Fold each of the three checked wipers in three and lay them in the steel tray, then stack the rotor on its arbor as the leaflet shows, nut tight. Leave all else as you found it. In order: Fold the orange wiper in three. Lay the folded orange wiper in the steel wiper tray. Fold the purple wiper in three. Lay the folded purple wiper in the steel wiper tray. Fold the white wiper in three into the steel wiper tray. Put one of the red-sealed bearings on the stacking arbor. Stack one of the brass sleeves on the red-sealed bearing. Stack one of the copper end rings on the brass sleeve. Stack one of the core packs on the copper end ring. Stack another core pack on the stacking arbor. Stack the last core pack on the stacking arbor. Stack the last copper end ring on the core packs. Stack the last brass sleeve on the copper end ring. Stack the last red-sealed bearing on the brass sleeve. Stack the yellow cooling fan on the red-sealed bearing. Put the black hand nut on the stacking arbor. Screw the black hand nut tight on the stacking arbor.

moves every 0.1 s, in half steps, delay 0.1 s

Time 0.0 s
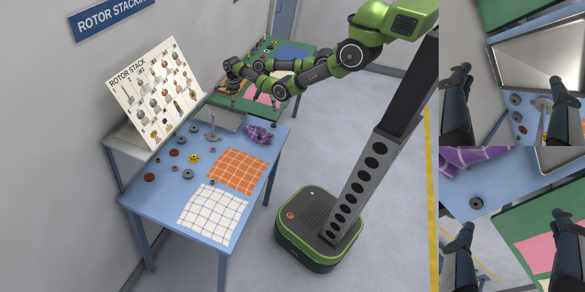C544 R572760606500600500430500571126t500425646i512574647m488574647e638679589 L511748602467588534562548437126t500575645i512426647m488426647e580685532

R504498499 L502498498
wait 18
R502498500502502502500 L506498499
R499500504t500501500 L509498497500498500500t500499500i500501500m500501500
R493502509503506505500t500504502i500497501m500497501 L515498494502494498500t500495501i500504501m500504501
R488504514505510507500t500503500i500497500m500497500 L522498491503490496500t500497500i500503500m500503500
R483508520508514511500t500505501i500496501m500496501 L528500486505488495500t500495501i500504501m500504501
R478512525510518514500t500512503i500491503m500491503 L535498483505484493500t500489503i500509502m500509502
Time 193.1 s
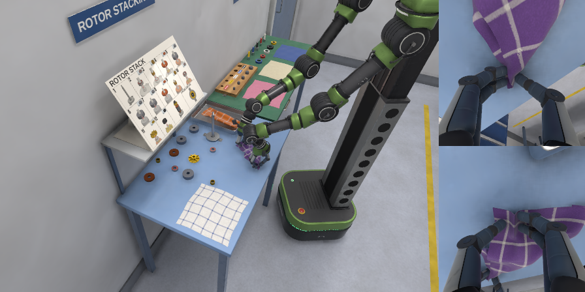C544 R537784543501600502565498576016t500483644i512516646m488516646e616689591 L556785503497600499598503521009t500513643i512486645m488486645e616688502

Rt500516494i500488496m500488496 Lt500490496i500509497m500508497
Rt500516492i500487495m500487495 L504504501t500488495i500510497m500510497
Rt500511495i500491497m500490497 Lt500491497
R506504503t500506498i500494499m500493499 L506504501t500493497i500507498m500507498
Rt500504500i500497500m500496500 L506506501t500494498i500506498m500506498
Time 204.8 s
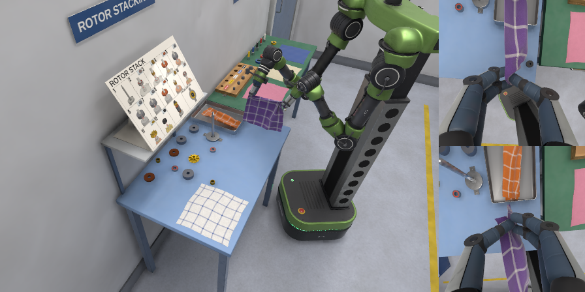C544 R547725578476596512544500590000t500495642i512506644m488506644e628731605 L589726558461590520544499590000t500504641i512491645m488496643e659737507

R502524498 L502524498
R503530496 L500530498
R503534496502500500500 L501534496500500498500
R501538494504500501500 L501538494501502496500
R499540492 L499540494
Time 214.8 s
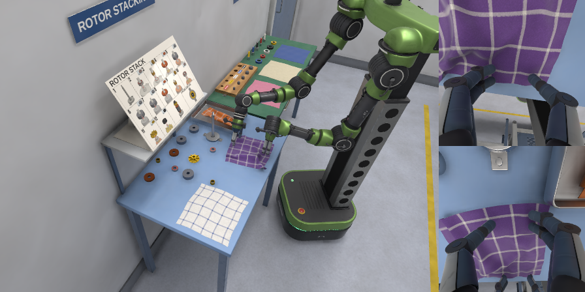C544 R528781547499600503535498594055t500464645i512535646m488536647e614723595 L570781531496600499535502593055t500536646i512465647m488465647e652736505

L502504500498500498500
hold
L502500502
R502498500
hold
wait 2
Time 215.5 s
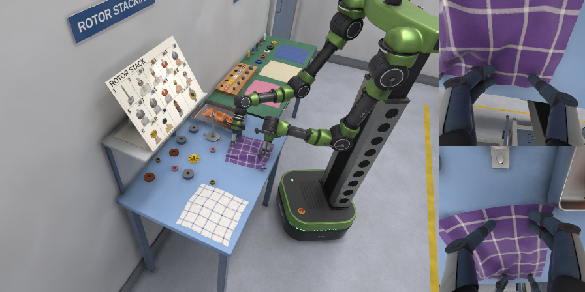C544 R527783546500600502534498594055t500464645i512535646m488536647e613723595 L570783531499600498535503594055t500536646i512465647m488465647e650736506

hold
R500498498
hold
hold
R502498500
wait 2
R502500502 L502500500
R502504502 L502504500
R502506500 L502506500
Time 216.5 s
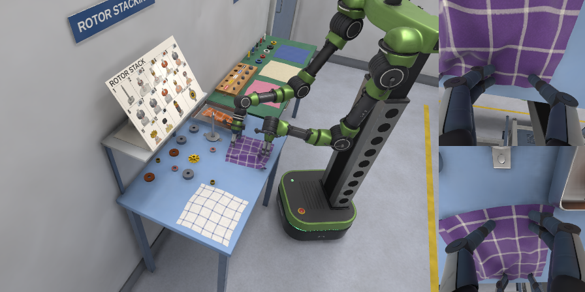C544 R527783546500600502534498594055t500464645i512535646m488536647e613722594 L570783531499600498535503594055t500536646i512465647m488465647e650736506

R502508500 L502508500
R502510500 L502508500
R502510500 L502508500
R504510503 L502510500
R504510503
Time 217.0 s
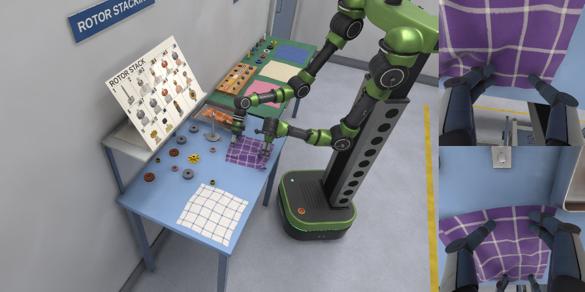C544 R527784546500600502534498594054t500464645i512535646m488536647e613722594 L570784531499600498535502594054t500536645i512465647m488465647e650736505

L500508498
L500506498
hold
Rm500499500
hold
R504508503t500499501
L502508500t500500501
Ri500500501
Rt500503500i500498500m500498500 L502506500t500497500i500503500m500502500
Rt500509499i500493499m500493499 Lt500491499i500507499m500507499
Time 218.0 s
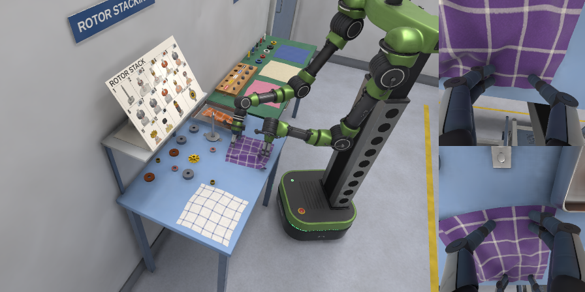C544 R527784546500600501534499594054t500464645i512535647m488535647e613722594 L570784531499600499536502593054t500536645i512465647m488465647e650736505

Rt500515497i500489498m500489498 Lt500486497i500511498m500511498
R504506503i500490498m500490498 Lt500487497i500510498m500511498
R504506503t500510498i500492499m500492499 Lt500491499i500508499m500508499
Rt500503500i500496500m500496500 L502504500t500497500
R504506501t500500502i500498501m500498501 Lt500500502i500502501m500502501
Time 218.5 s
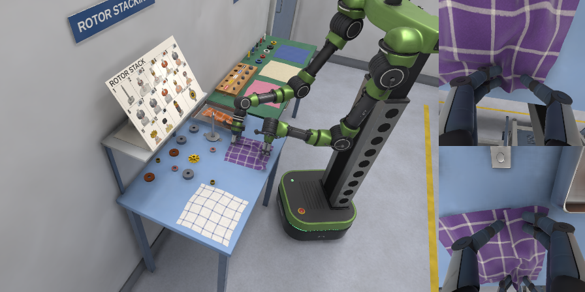C544 R527785546500600502534498594027t500479642i512524644m488523645e613722594 L570785531499600498535502594028t500521643i512477645m488476645e650736505

Rt500498502 L502506500t500502502
Ri500500501m500500501 Lm500500501
Lm500500501
Rt500497502i500501501 Lt500503502i500500501
Rt500494502i500503501m500503501 Lt500506502i500497501m500497501
Rt500491502i500505501m500506501 Lt500508502i500494501m500494501
Rt500490502i500506501m500506501 Lt500509502i500493501
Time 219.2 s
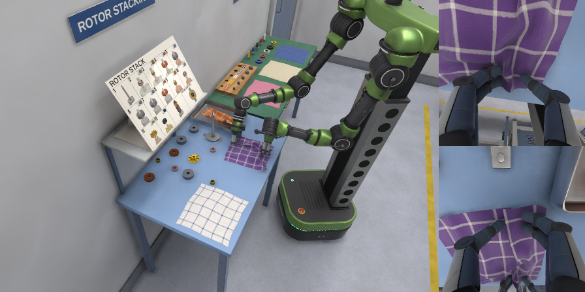C544 R527784546500600502534498594028t500479644i512523646m488523646e613722594 L570784531499600498535502594027t500521644i512477646m488477646e650736506

Rt500490502i500506501m500506501 Lt500510502i500493501m500494501
Rt500491502i500505501m500505501 L504506499t500510502m500494501
Rt500491501i500504500 Lt500510502i500495500
Rt500492501i500504500m500503500 Lt500509502m500496501
R504508503t500501500i500499500m500498500 L504508501t500500501i500502499m500502500
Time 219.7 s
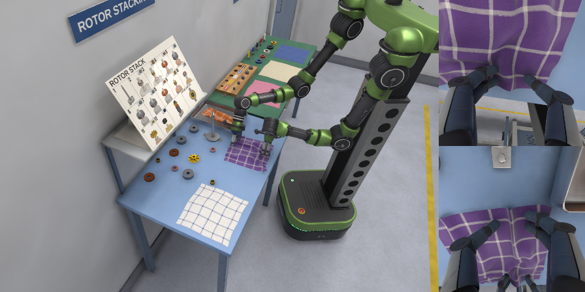C544 R527784546500600502534499594042t500470645i512530646m488529647e613722594 L570784531498600498535502594042t500529645i512469647m488470647e650736505

Rt500508499i500494499m500494499 Lt500494499i500507499m500506499
Rt500514497i500489498m500489498 Lt500488497i500511498m500510498
Rt500518495i500486497m500487497 L502506500t500486496i500511498m500511498
Rt500514496i500488497m500488497 Lt500487497i500510498m500510498
R502506500t500506499i500493499m500494499 L502504500t500494499i500506499m500506499
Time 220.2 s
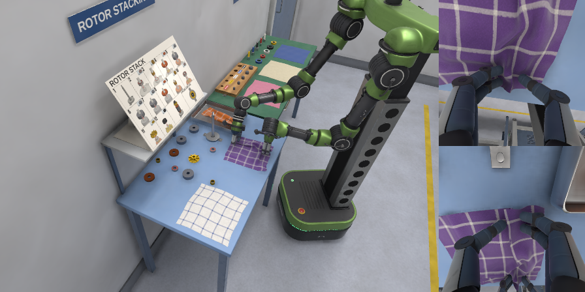C544 R527785546500600502534498594017t500485641i512519644m488518644e613722594 L570785531499600498535502594021t500517642i512480645m488479645e650736505

Rt500500502i500498501m500498501 L504504501t500499501i500503500m500502500
R502504500t500497503i500501502m500501502 L504504501t500502502i500500501m500500501
R504506501t500496503i500502502m500502502 L504506501t500503503m500499502
Lt500504502i500498502m500498502
Rt500496502
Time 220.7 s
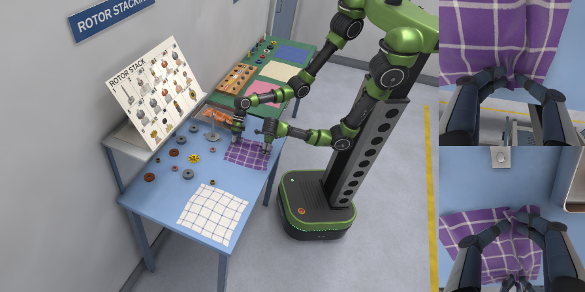C544 R527785546500600502534498594011t500487643i512516645m488515645e613722594 L570785531498600498535503594014t500514643i512483645m488483645e650736506

Rm500502501 Li500499501
Rt500495502i500502501m500503501 Li500498501
Rt500493503i500504502m500505502 Lt500506502i500496501m500496502
Rt500490503i500507502m500507502 Lt500509502i500494501m500494502
Rt500489503i500507502m500507502 Lt500509502i500493501
Rt500489502i500507501m500507501 L502506498t500510502i500494501m500493502
R502508502t500489502i500506501m500507501 Lt500510502i500495501m500493502
Rt500490502i500506501m500506501 Lt500510502i500496501m500493502
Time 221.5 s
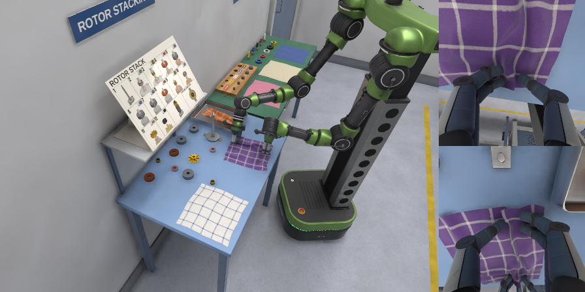C544 R527784546500600502534498594024t500480644i512521646m488521646e613722594 L570784531498600498535503594024t500520644i512478646m488480646e650736506

Rt500491502i500505501m500505501 L502508500t500509502m500493501
R504508501t500499501i500499500m500499500 Lt500501501i500501500m500500501
Rt500507499i500493499m500493499 Lt500494499i500506499m500506499
Rt500515496i500488497m500487497 L504506501t500487496i500511497m500511497
Rt500518494i500486496m500486496 Lt500483494i500513496m500513496
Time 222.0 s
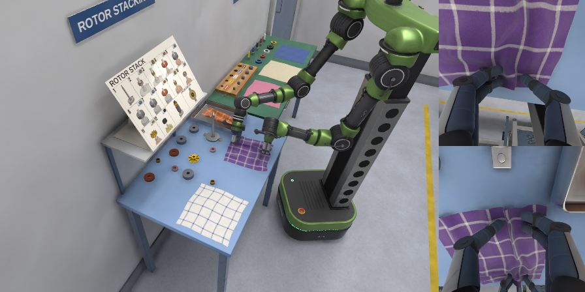C544 R527784546500600502534498594024t500480644i512521646m488521646e613722594 L570784531499600498535502594025t500522644i512479646m488480646e650736506

Rt500515494i500487496m500487496 Lt500484494i500513496m500513496
Rt500506498i500493499m500494499 L502502500t500492498i500507499m500508499
R504504501t500499502i500499501m500499501 L502504500t500499502i500502501m500502501
Rt500495504i500502502m500502502 Lt500502503i500499502m500500502
R502506500t500495504i500503502m500503502 Lt500503502i500499501
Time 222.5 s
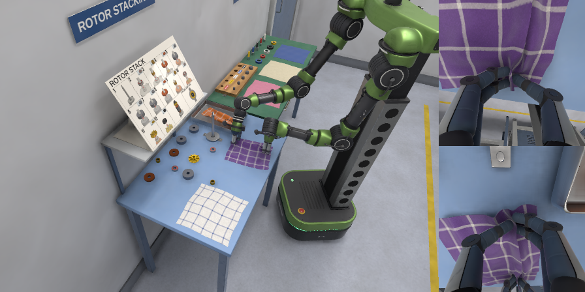C544 R527785546500600502534498594000t500493640i512509643m488509643e613722594 L570785531499600498535503594001t500508641i512489644m488490643e650736505

R502508502t500495503i500503502 Lt500504502i500498501m500499501
Ri500504502m500503502 L502508500i500498502m500498502
Rt500496502m500504502 Lt500504503i500497502m500497502
Rt500495502i500504502 Lt500505503
R502508502t500494502i500505502m500505502 L502508500t500506503i500496502m500495502
Rt500492503i500507503m500507503 Lt500509503i500494502m500493502
Rt500492502 L502506500m500492502
